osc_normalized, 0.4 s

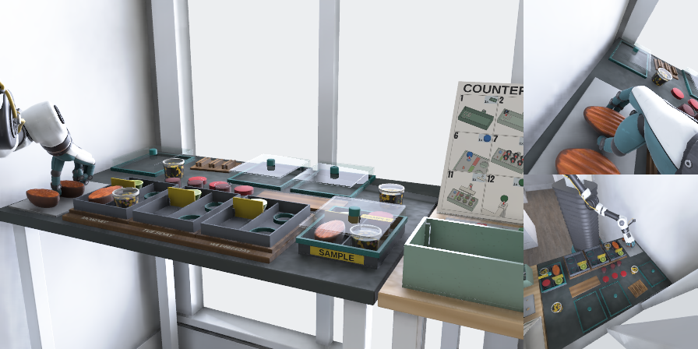R 656 -230 28, 17 20 -97, 77 -64 0, 47, tips 15 16 124, 23 78 125, 6 78 125, -10 40 66, -21 39 59. Base. Camera -722 -403 439, 94 -20 -28, -22 -98 -2

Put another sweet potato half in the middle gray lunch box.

[0.001, -0.005, 0.065, 0.002, 0.002, -0.089, 0.40, 0.000, 0.021, 0.001, 0.000, -0.008, 0.000, 0.000, -0.006, 0.000, 0.000, 0.000, -0.016, -0.002, 0.006, -0.013, 0.000, 0.000, 0.000]
